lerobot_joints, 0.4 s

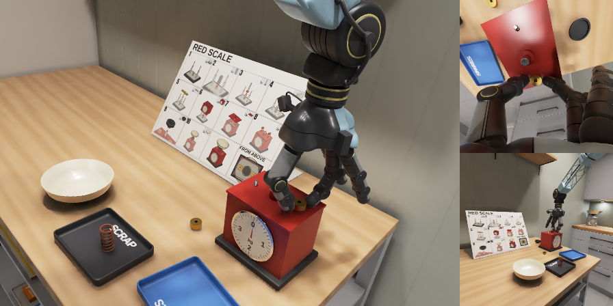R joints 43 41 -1 87 1 52 2, 602 -516 155, -1 1 -100, 70 -72 -1, 25, tips 0 -26 176, 30 111 168, 0 22 177, -30 111 168. Torso joints 517. Camera 72 -541 514, 84 25 -49, 34 -94 9
{"j1.pos": 43.0, "j2.pos": 41.3, "j3.pos": -0.8, "j4.pos": 86.9, "j5.pos": 0.7, "j6.pos": 52.3, "j7.pos": 1.7, "grip.pos": 16, "thumb_x.pos": 0.0, "thumb_y.pos": -26.2, "thumb_z.pos": 175.7, "index_x.pos": 30.3, "index_y.pos": 110.7, "index_z.pos": 168.3, "middle_x.pos": 0.0, "middle_y.pos": 21.6, "middle_z.pos": 177.5, "ring_x.pos": -30.3, "ring_y.pos": 110.6, "ring_z.pos": 168.2, "t1.pos": 516.7}

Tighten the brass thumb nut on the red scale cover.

{"j1.pos": 49.9, "j2.pos": 41.5, "j3.pos": 9.7, "j4.pos": 87.0, "j5.pos": -8.2, "j6.pos": 52.5, "j7.pos": -36.6, "grip.pos": 16, "thumb_x.pos": 0.0, "thumb_y.pos": -24.8, "thumb_z.pos": 176.1, "index_x.pos": 30.3, "index_y.pos": 124.7, "index_z.pos": 157.3, "middle_x.pos": 0.0, "middle_y.pos": 20.1, "middle_z.pos": 178.5, "ring_x.pos": -30.3, "ring_y.pos": 124.6, "ring_z.pos": 157.2, "t1.pos": 516.6}
